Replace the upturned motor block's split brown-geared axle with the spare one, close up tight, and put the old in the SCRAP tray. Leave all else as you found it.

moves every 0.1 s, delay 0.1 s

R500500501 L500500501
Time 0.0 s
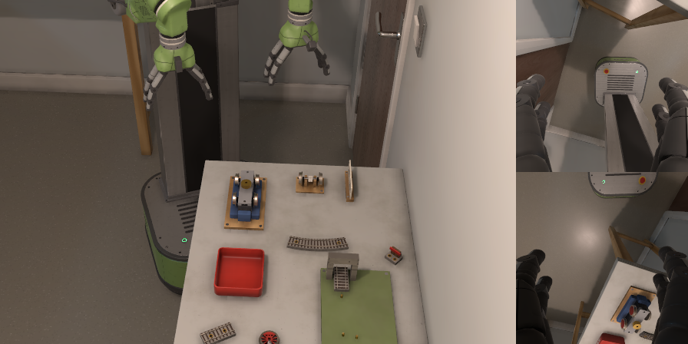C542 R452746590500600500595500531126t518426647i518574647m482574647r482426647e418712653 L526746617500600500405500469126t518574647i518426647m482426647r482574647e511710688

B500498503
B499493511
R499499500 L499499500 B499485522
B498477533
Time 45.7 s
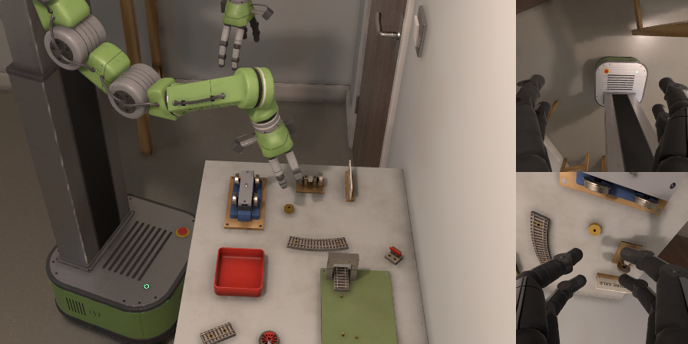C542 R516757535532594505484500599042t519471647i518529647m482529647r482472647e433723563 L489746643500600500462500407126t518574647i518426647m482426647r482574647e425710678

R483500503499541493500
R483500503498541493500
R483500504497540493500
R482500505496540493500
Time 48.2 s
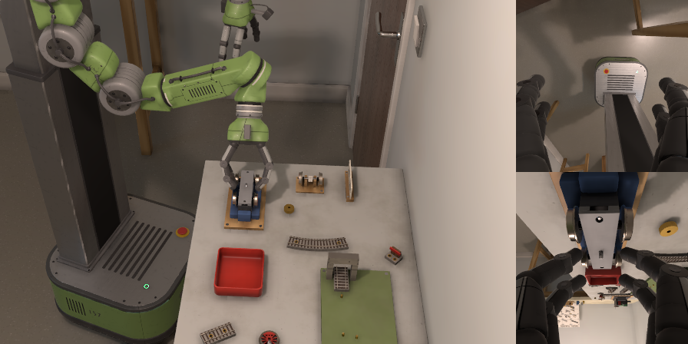C542 R494768536496579439600500494042t519471647i518529647m482529647r482471647e422735581 L489746643500600500462500407126t518574647i518426647m482426647r482574647e425710678

hold
hold
Rt500506500i500494500m500494500r500506500
Rt500512500i500488500m500488500r500512500
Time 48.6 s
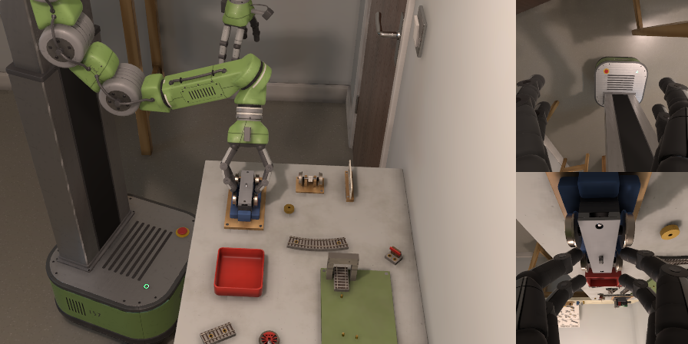C542 R494769536496579439600500494042t519471647i518529647m482529647r482472647e421735581 L489746643500600500462500407126t518574647i518426647m482426647r482574647e425710678

R499500500t500509500i500491500m500491500r500509500
Rt500504499i500493498m500493498r500507498
Rt500507497i500488496m500490496r500510496
Rt500511495i500483493m500486494r500515494
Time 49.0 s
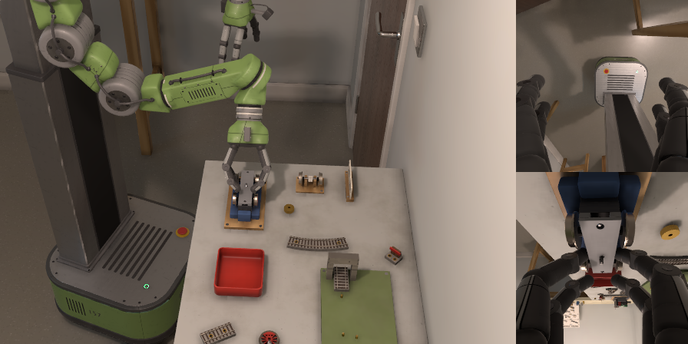C542 R494769536496579439600500494027t519479647i518521647m482518646r482483646e421735581 L489746643500600500462500407126t518574647i518426647m482426647r482574647e425710678

R499498500i500484494r500512495
R499494500t500513496i500482494m500492497r500508497
R499490500i500483494m500496499
R499487500
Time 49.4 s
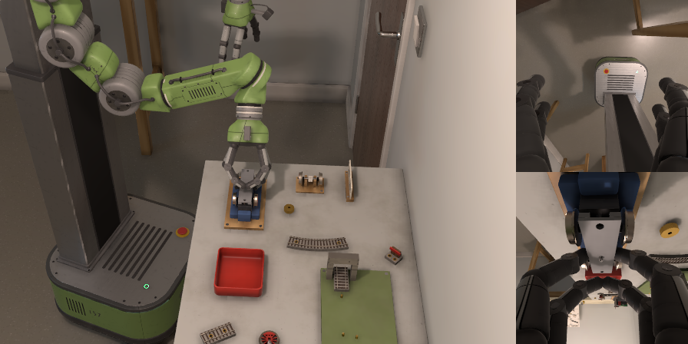C542 R494768536496579439600500494025t519480646i518520646m482507642r482494642e421735581 L489746643500600500462500407126t518574647i518426647m482426647r482574647e425710677

R503482499
R510475498
R523477495
R537488491
